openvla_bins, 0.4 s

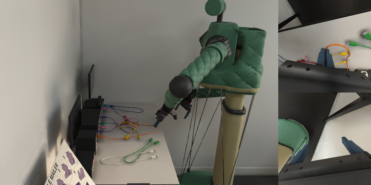R 365 182 2409, -35 82 46, -59 -57 57, 110. L 119 235 1959, -45 78 43, -39 26 -88, 4. Base. Camera 889, 4 -95 -31

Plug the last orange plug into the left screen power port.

129 128 128 128 128 128 255 142 118 79 127 160 137 12 128 128 128
